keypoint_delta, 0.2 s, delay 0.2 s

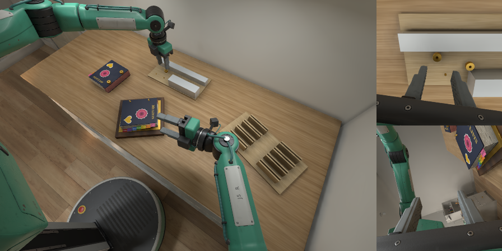R -95 490 280, -90 9 43, 1 98 -18, 60. L -134 590 668, 1 100 -1, 72 -1 -69, 40. Base. Camera 659, -2 87 49, 100 3 0

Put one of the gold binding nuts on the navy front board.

R500500500 L505519514507501507493501491 B500500500
